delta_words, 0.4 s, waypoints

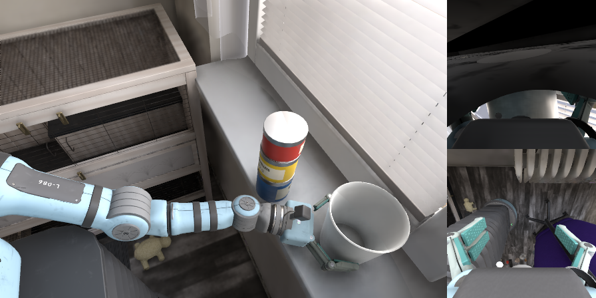R 32 511 -155, 0 100 0, 37 0 -93, 120. L 255 575 220, 98 8 -19, 20 -13 97, 120. Camera 1577, -2 78 62, 100 3 0

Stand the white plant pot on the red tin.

L close 18
